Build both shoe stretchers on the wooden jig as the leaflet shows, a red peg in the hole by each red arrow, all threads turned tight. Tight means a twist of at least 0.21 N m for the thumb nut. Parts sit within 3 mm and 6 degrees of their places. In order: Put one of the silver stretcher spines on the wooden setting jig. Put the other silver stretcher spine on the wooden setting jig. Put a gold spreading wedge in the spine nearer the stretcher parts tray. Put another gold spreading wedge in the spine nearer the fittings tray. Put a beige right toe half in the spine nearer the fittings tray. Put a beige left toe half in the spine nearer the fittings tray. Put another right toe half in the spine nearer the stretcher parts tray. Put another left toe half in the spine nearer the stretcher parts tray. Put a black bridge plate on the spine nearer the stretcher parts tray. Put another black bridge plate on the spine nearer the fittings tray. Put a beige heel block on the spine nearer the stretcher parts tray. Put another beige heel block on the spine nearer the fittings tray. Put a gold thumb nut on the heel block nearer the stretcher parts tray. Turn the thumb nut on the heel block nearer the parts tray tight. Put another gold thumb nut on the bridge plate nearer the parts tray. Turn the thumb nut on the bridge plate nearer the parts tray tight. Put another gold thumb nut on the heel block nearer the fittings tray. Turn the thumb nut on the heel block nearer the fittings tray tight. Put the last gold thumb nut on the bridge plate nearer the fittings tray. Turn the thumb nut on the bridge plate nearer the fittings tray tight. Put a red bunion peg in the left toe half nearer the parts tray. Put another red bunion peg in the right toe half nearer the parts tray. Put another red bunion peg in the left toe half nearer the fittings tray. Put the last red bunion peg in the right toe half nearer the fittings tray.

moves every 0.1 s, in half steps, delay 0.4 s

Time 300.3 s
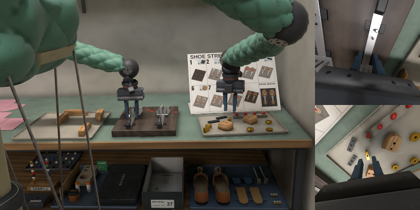C518 R569620587500600500592501460026e575520468 L464620596500600501400500510030e346517589

L408482543
R498486499 L408494543498496501508
R499466498 L405498546
R494442502500492500500 L409498545500496500515
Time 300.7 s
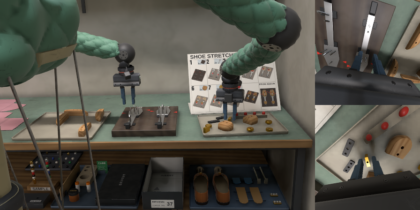C518 R570629587500600500592500461026e572523469 L457605600500600501400500508030e334508591

R485418504500474500500 L407498546
R464410511500452500500e511464522 L407498544500496500519e447482490
R439424518500434500500 L407498544500496500500
R419446528500424500500 L409498545501496502500
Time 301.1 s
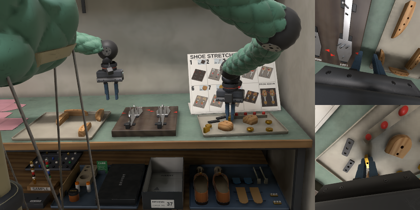C518 R569625587500600500592500462009e574521468 L437604610500600500400500506030e318504589

R409466531500418500500 L409500545
R408476533500416500500e470494563 L411506545500496500500
R405486530500414500500e466496568 L414516542
R407490531500414500500e461500567 L432526530500498500500
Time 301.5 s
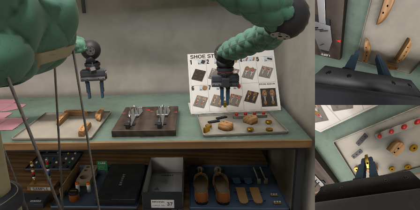C518 R560608590500600500600500501009e577514471 L417604620500600500400500503049e303500586

R408496529500416500500e459504566 L459530516500498500500
R410496528500416500500e456504569 L483524505
R412498528500416500500e453502568 L496510501
R410498528500416500500e449502569
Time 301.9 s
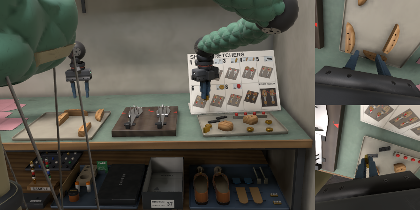C518 R540604598500600500579500561009e572512481 L399607630500600500400500500049e293498582

R411496530500416500500e447502568
R408496529501416502500e445502568
R406496529502414501500e441500569
R407494531502414499500
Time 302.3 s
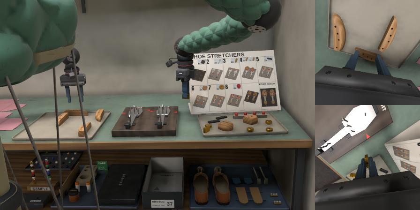C518 R519605605500600500527500596009e565511493 L395612632500600500400500500049e293499581

R410496528500416500500
R410498528500416500500
R408500529501414502500
R412508528502418501500e426500561
